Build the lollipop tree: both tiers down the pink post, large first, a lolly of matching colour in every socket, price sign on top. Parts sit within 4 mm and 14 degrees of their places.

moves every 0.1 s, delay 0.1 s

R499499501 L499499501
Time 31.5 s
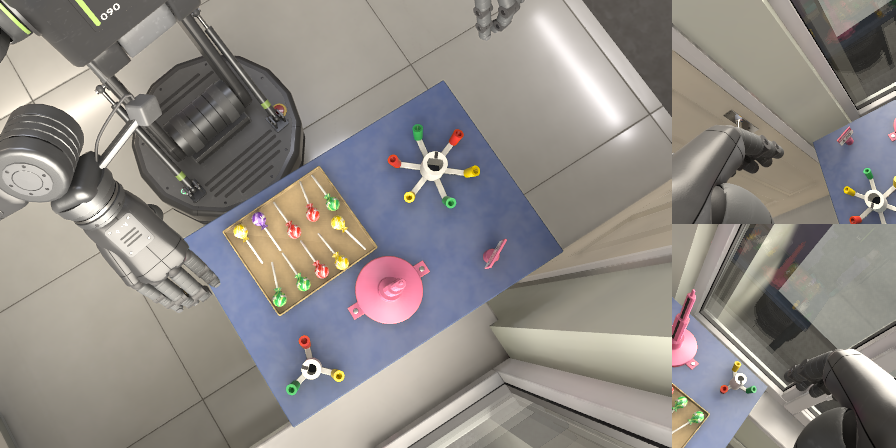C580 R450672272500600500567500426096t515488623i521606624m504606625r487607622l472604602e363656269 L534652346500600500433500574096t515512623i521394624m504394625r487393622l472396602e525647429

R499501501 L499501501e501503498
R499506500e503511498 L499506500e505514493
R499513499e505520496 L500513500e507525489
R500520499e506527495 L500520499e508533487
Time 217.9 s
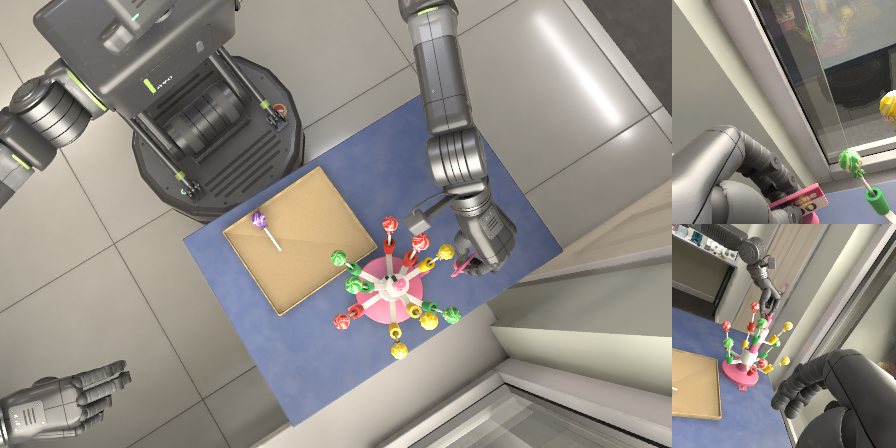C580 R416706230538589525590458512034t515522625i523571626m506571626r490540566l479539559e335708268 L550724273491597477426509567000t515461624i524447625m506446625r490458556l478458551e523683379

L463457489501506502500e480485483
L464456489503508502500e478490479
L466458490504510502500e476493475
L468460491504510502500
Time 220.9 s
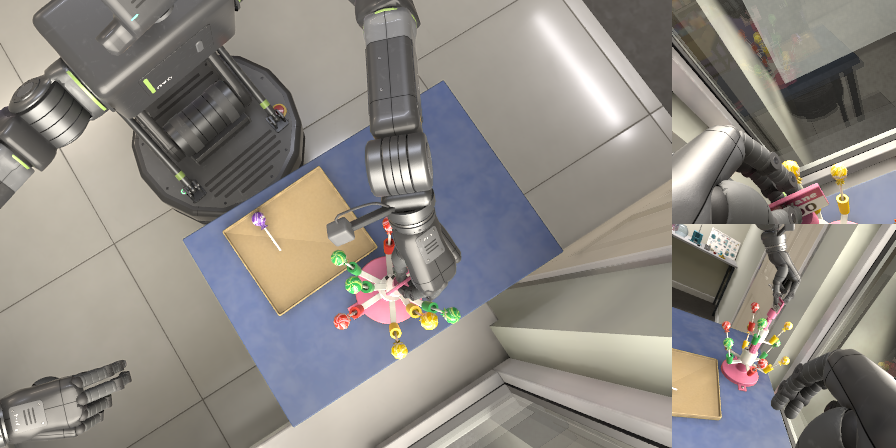C580 R416706230538589525590458512034t515522625i523571626m506571626r490540566l479539559e335707268 L524703264486597483438505578000t515461624i524447625m506446625r490458556l478458551e511676369

hold
hold
hold
hold
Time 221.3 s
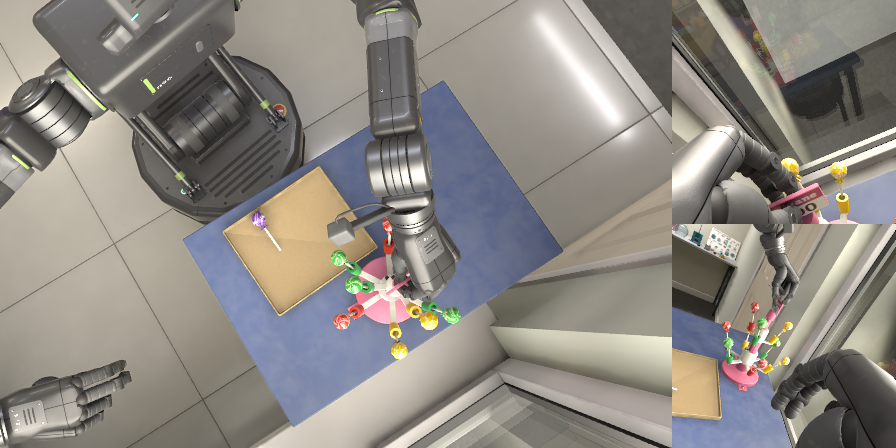C580 R416706230538589524590458512034t515522625i523571626m506571626r490540566l479539559e335707268 L524704264486597482438505578000t515461624i524447625m506446625r490458556l478458551e512676369

hold
L499499501
Lt501486495r500499500
hold
hold
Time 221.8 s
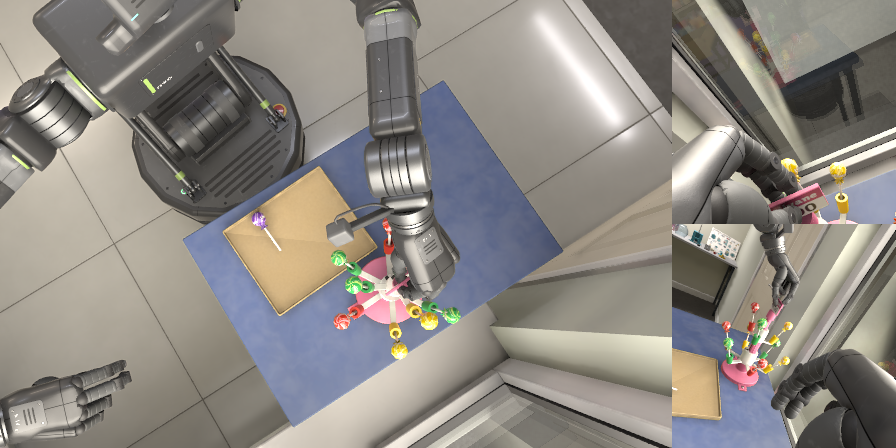C580 R416706230538589524590458512034t515522625i523571626m506571626r490540566l479539559e335707268 L524704264486597482438505578000t514461624i524447625m506446625r490457556l478458551e511676369

Lt501493498i499504499m500503499
Lt501500500i500499500m500501500r500501500
Lt500501500m500499500
Lt500501500i500498500m500498500
Lt500502500i500498500m500497500
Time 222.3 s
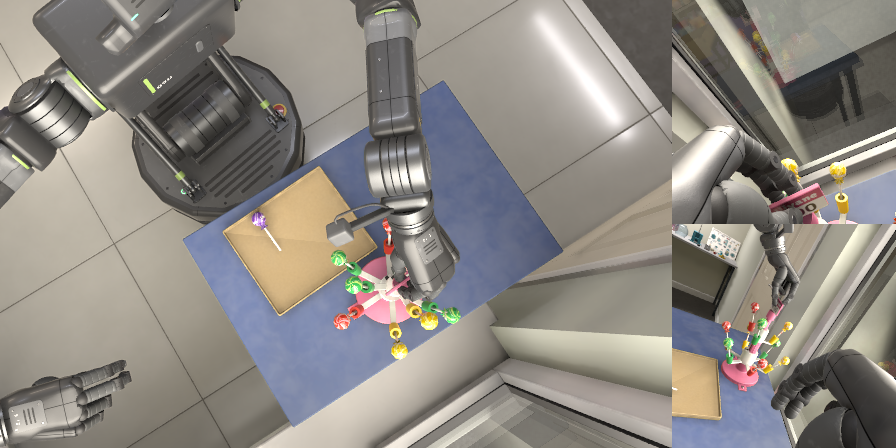C580 R416706230538589524590458512034t515522625i523571626m506571626r490540566l479539559e335707268 L524704264486597482438505578003t515463624i524445626m506445625r490458556l478458551e511676369

Lt500502500i500497500m500497500
Lt500506500i500493500m500494500r500500503l501502502
Lr500501504l501502505
Lr500503504l500501504
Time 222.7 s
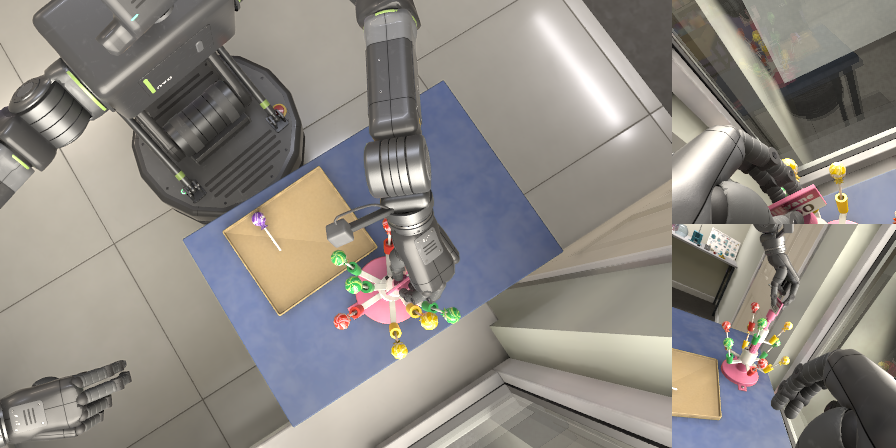C580 R416706230538589525590458512034t515522625i523571626m506571626r490540566l479539559e335707268 L523704264486597483438505578012t514467624i524440626m506440625r490458558l479460552e511676369

Lr500501506l500501503
Ll500500502
hold
Lr500500502l500500502
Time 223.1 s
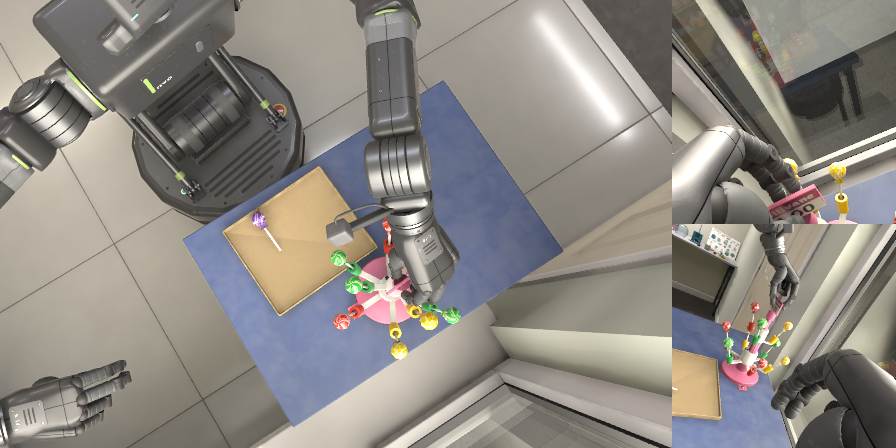C580 R416706230538589524590458512034t515522625i523571626m506571626r490540566l479539559e335707268 L523704264486597482438505578016t514469624i524437626m506438625r490460565l478461557e511676369

hold
Ll501500502
Lr500500501
Ll501500501
L501498502l500500501
L503491504
L505484509
L504477520500502499500e500489512
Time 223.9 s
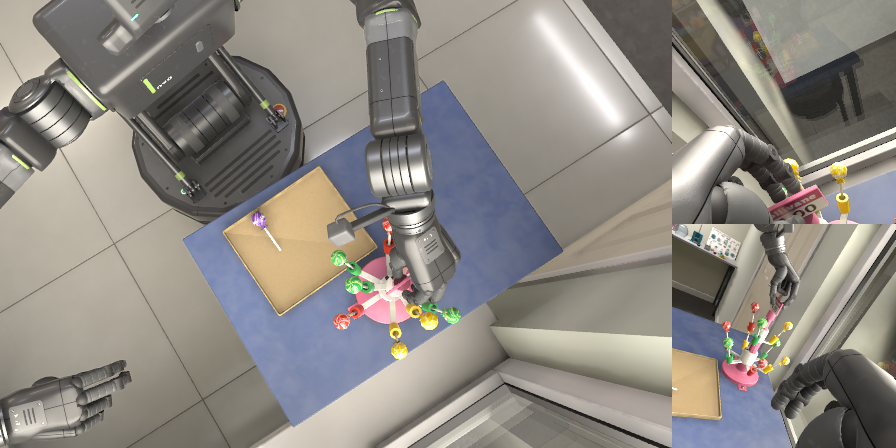C580 R416706230538589525590458512034t515522625i523571626m506571626r490540566l479539559e335707268 L524702264486597483438505578016t514469624i524437626m506438625r490460566l479461559e511675370

L501475532501505498500
L495478544501506498500
L490484551501504500500
L489486553500500501500e510488549
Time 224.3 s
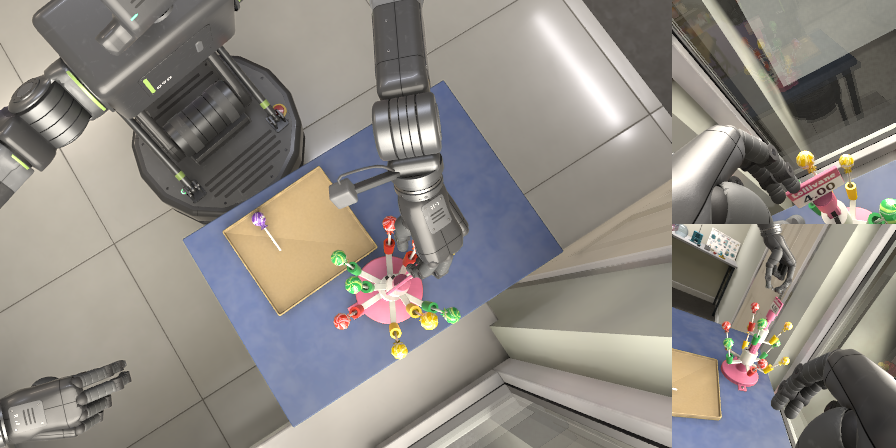C580 R416706230538589525590458512034t515522625i523571626m506571626r490540566l479539559e335707268 L524694275487598484442506581016t514469624i524437626m506438625r490460566l479461559e514671380

L490486549499496502500
L493489538499495502500
L496493526500496502500e507502518
L498496513501497501500e506504506
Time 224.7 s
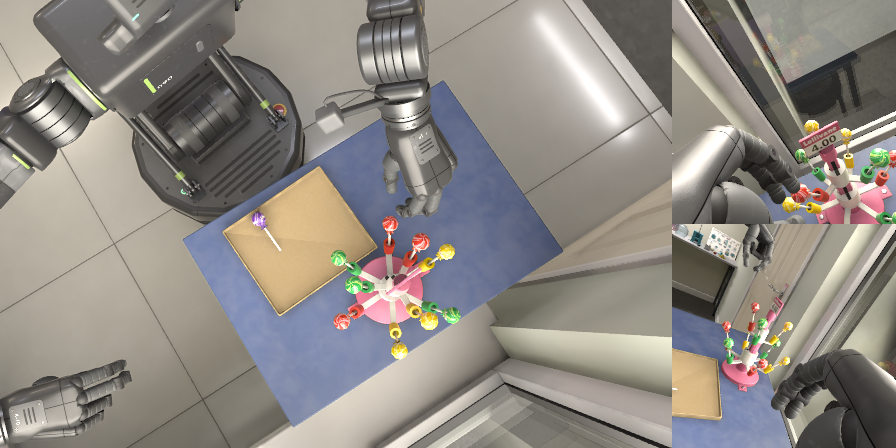C580 R416706231538589524590458512034t515522625i523571626m506571626r490540566l479539559e335708268 L520689295486597482439506579017t514469624i524437626m506438625r490460566l479461559e518667400

L500498505
L500499501500500500500
hold
L500499502
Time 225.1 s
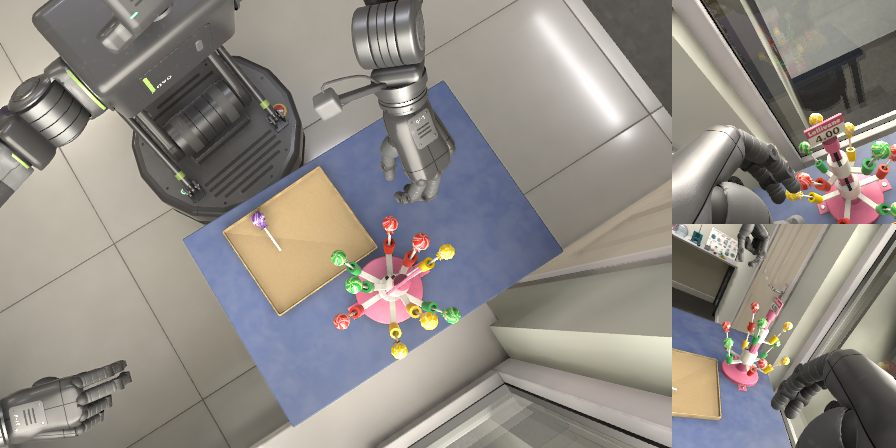C580 R416706230538589525590458512034t515522625i523571626m506571626r490540566l479539559e335707268 L520688297486597482437505578017t514469624i524437626m506438625r490460566l479461559e519668400

hold
hold
hold
hold
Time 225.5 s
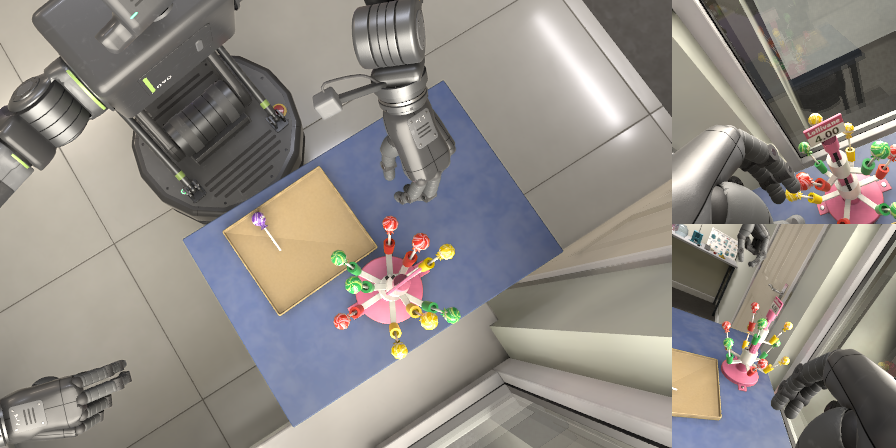C580 R416706230538589524590458512034t515522625i523571626m506571626r490540566l479539559e335707268 L520688297485597482438505578017t514469624i524437626m506438625r490460566l479461559e519668400

hold
hold
hold
hold
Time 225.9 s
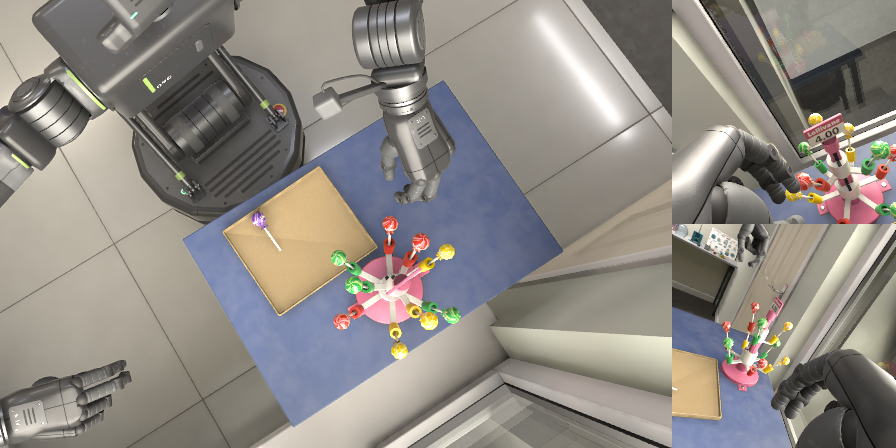C580 R416706230538589524590458512034t515522625i523571626m506571626r490540566l479539559e335707268 L520688297485597482438505578017t514469624i524437626m506438625r490460566l479461559e519668400

done
